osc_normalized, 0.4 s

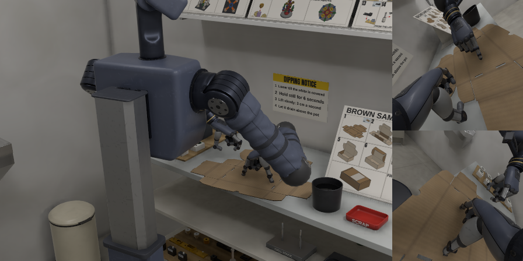R 474 -128 12, 0 0 -100, 5 100 0, 72, tips 15 -12 123, 15 106 123, 6 44 74, -10 40 66, -21 39 60. L 570 45 47, 1 -9 -100, -16 98 -9, 30, tips 16 -16 107, 16 -79 107, 6 -44 75, -10 -40 66, -22 -39 60. Base. Camera -1136 -872 878, 79 49 -36, 51 -86 -4

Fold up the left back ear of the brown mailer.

[0.000, 0.000, 0.000, 0.000, 0.000, 0.000, -0.53, 0.000, 0.000, 0.000, 0.000, 0.000, 0.000, 0.000, 0.000, 0.000, 0.000, 0.000, 0.000, 0.000, 0.000, 0.000, 0.001, -0.013, -0.255, 0.000, 0.000, 0.000, 0.36, 0.000, 0.000, 0.000, 0.000, 0.000, 0.000, 0.000, 0.000, 0.000, 0.000, 0.000, 0.000, 0.000, 0.000, 0.000, 0.000, 0.000, 0.000]
